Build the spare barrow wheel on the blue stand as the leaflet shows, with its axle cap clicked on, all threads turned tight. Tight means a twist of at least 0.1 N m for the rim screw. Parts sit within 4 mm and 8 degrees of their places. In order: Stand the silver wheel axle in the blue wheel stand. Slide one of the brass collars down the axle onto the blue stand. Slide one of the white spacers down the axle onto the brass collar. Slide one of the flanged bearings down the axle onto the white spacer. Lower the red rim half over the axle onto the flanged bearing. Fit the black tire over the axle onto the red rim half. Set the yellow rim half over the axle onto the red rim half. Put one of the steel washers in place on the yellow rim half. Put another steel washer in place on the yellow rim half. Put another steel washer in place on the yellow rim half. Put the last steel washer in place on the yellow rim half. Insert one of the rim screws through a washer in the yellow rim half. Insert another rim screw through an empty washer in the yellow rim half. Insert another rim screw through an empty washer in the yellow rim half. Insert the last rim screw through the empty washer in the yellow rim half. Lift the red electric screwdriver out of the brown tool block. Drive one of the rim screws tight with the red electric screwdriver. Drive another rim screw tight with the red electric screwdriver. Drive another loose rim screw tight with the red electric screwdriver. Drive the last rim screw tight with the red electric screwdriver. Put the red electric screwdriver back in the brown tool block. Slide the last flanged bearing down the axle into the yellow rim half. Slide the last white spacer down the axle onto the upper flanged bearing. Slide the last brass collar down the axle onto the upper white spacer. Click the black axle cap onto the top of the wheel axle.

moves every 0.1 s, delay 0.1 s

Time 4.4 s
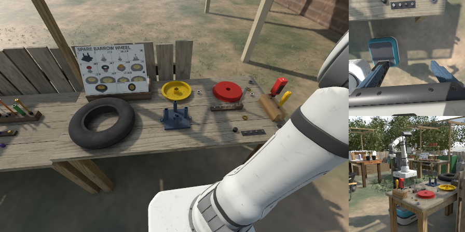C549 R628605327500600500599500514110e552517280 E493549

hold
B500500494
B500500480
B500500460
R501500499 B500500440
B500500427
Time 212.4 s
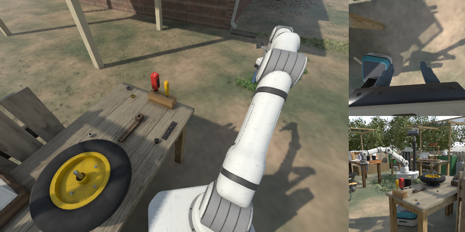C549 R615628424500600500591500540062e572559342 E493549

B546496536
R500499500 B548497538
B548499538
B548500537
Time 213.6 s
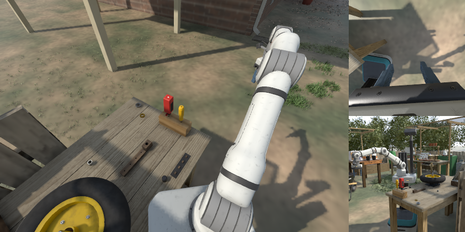C549 R615628424500600500591500540062e572559342 E493549

B519508494
R500499499 B514509489
B508509489
hold
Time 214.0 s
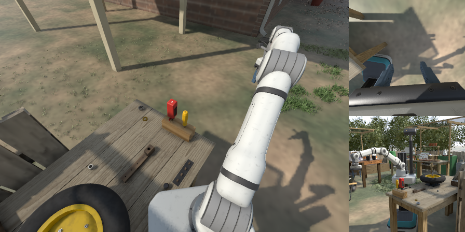C549 R615628424500600500591500540062e572559341 E493549

hold
hold
hold
hold
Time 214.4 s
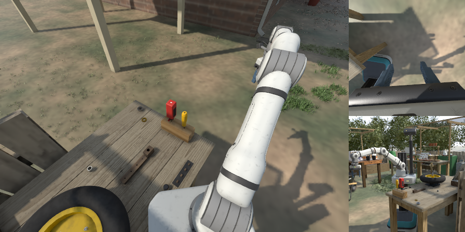C549 R615628424500600500591500540062e572559342 E493549

hold
hold
hold
B500500500 E504507
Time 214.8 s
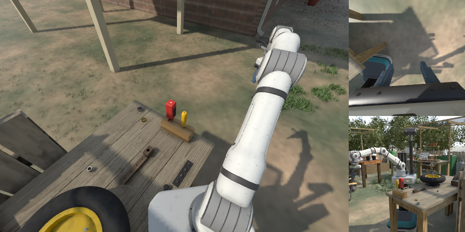C549 R615628424500600500591500540062e572559342 E493549

E515527
E528552
E536566
E532559
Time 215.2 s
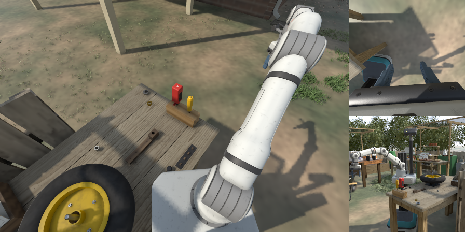C557 R629625417500600500594500534062e580556338 E497556

hold
hold
hold
hold
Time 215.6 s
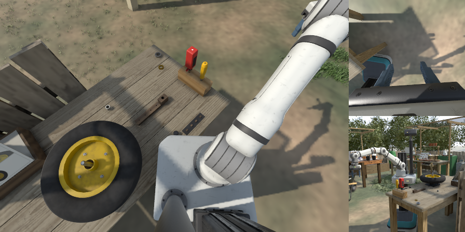C566 R645622408500600500597500525062e589553333 E502566

hold
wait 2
R491497501500500500494
R480495503
R465498507
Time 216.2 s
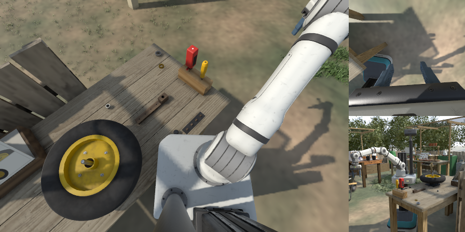C566 R642622408500600500597500525062e588552333 E502566

R454504509
R446509510
R441512511
R440514512500499500500
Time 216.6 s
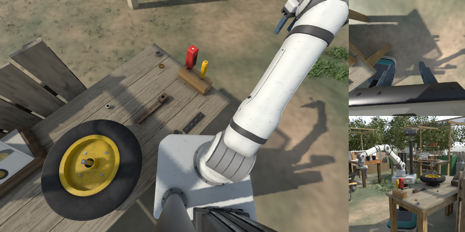C566 R622624412500600500597500525056e578544332 E502566

R440515512
R440516511
R441516511
R441517511
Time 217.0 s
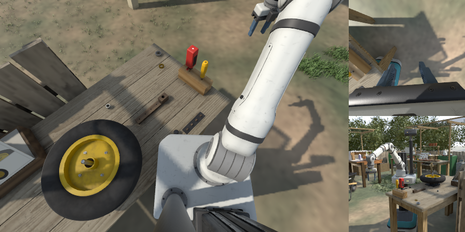C566 R595631417500600500597500526056e566540334 E502566

R441517511
R441517511
R441518512
R441519512500499501500
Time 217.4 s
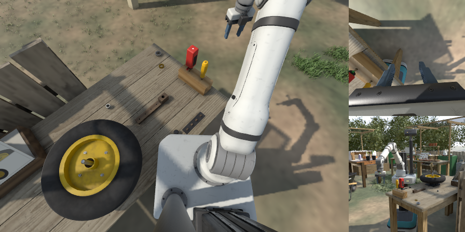C566 R569638421500600500597500526056e555540337 E502566

R441519511
R441518511
R441518511
R441518511
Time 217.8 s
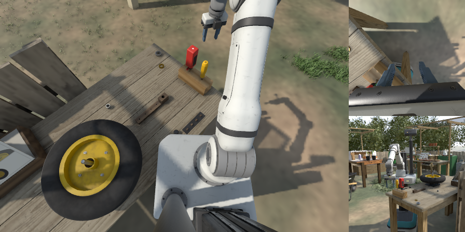C566 R543647426500600500596500526056e543544343 E502566

R442518511
R442519511501499500500
R441519511
R441519511
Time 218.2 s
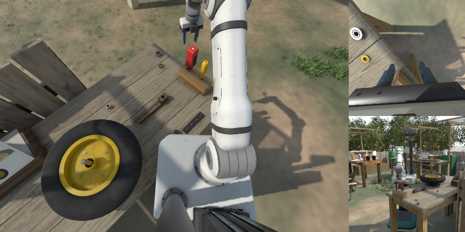C566 R518655430500600500596500527056e530551348 E502566

R442520512
R442521511
R443522511
R448521510
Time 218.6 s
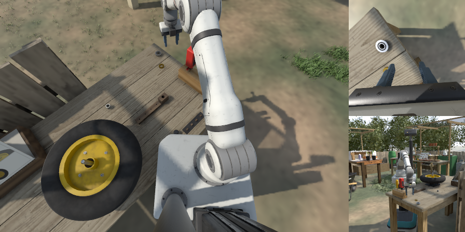C566 R492664435501600500596500527056e517564353 E502566

R455520509
R468516506
R481512503
R492506502
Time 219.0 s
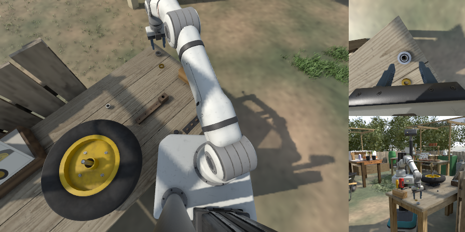C566 R475672438501600500596499527056e506579356 E502566

hold
hold
hold
hold
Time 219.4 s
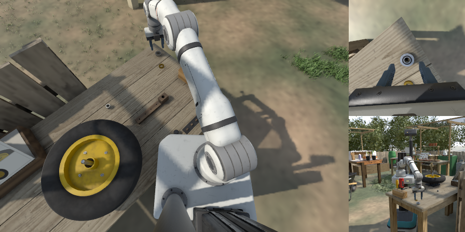C566 R473673438500600500596500527056e505582357 E502566

R500508500
R500516500
R500519500500499501500
R501518500
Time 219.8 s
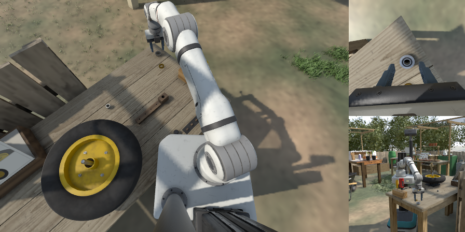C566 R473678438500600500596500528056e505584357 E502566

R501515500
R500511500
hold
hold
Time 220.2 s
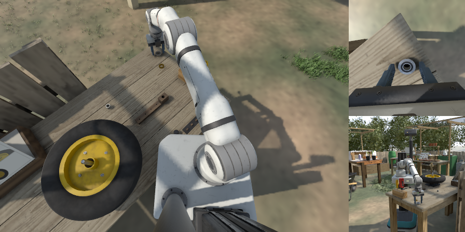C566 R474684438499600500596501528056e505587358 E502566

R500499500500500500478
R500500500
hold
hold
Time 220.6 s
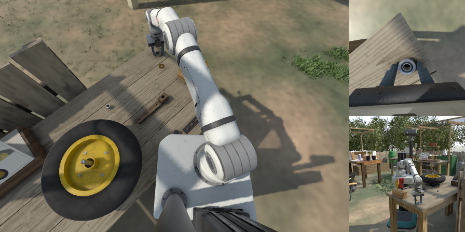C566 R474684438499600500596501528042e505588358 E502566

hold
hold
R500499500500500500494
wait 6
R500494499
R499489496
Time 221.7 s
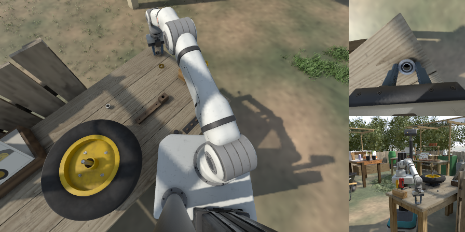C566 R474684438499600500596501528039e505588358 E502566

R496482487
R492477475
R487473461
R484473450
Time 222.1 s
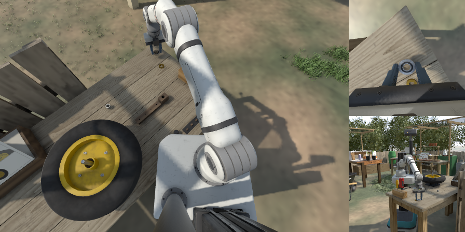C566 R471676431499600500596501528039e504577355 E502566

R482474445
R482476443
R482478442
R481479442
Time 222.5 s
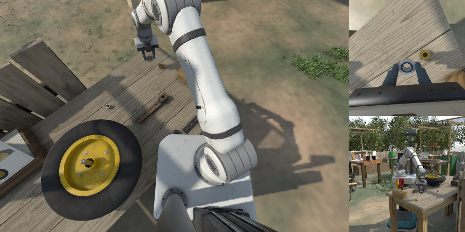C566 R464665407499600501596500528039e501554341 E502566

R481479442
R481479443
R481480443
R481480442
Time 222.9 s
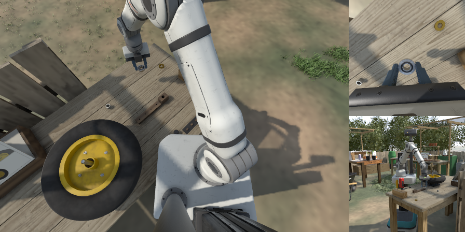C566 R456656382499600501596500528039e499539325 E502566

R481480442
R481480442
R481481442
R481481442
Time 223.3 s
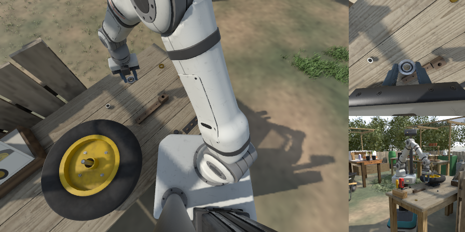C566 R448647356500600501596500528039e499528308 E502566

R481481442
R480481442
R480482442
R480482442
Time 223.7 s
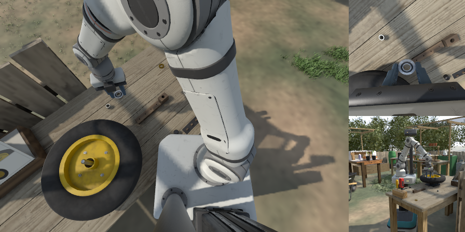C566 R440639331500600501596500528039e501521293 E502566

R480482442
R480481442
R480482442
R480482442
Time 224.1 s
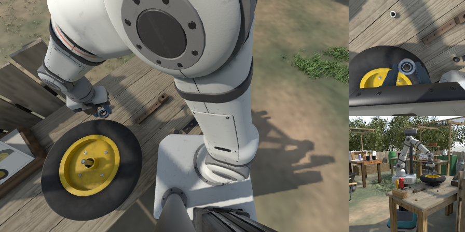C566 R432631306500600501596500528039e504517281 E502566

R480483442
R479484442
R481487446
R483490452
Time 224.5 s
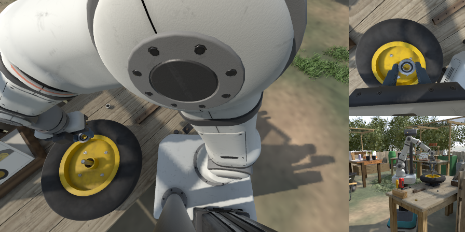C566 R425625280500600501596500528039e504516272 E502566

R487495464
R491499477
R495501490
R498500497
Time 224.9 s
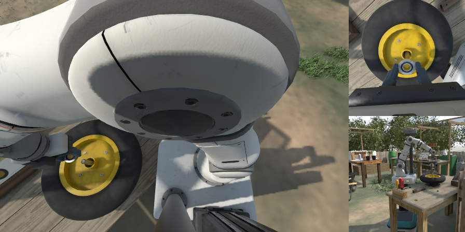C566 R420623267500600500596500528039e502517267 E502566

hold
hold
R501506498
R503513497
R504517497
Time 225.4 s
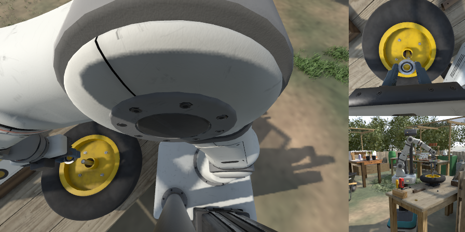C566 R420624266500600500596500528039e501518267 E502566

R503518497
R502518498
R500516500
R500513500
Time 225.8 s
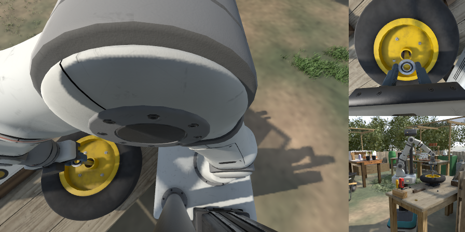C566 R421632265500600500596500528039e498519266 E502566

R500511500
R500511500
R499514500
R499518501
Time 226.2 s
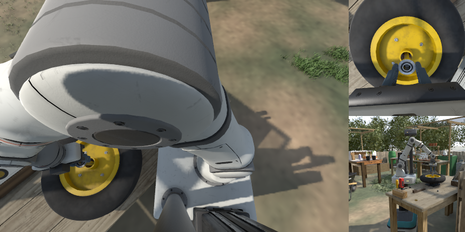C566 R421638265500600500596500528039e495520266 E502566

R499519501
R499516500
R499510500
R499505500
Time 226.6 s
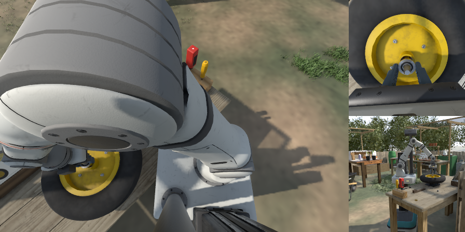C566 R421645265500600500596500528039e490523266 E502566

hold
hold
hold
R500500500499500501500
R500502500
